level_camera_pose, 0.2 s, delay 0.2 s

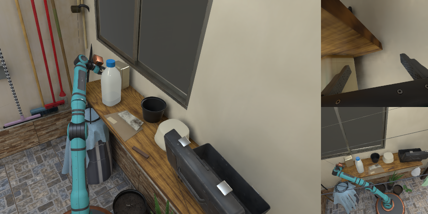R -330 884 1578, 78 51 37, -43 0 90, 110. Camera 2133, 7 60 80, 99 -11 0
R417721644578551537457500590110

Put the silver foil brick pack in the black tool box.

R423721639579550535460500592110
